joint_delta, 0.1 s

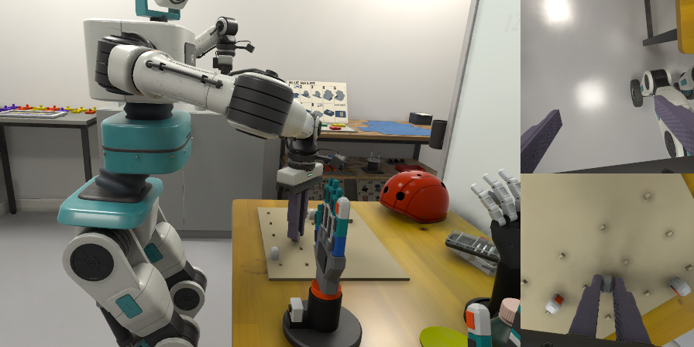R joints 81 39 -101 107 -102 77 -68, 416 -156 35, 0 0 -100, -66 -75 0, 17. L joints 108 101 -74 139 -66 114 -138, 220 380 275, 0 0 -100, 0 -100 0, 128. Torso joints 326. Base. Camera 265 -973 432, 7 95 -29, 100 -5 5

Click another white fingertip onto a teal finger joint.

R532520522525533533508483 B500500500
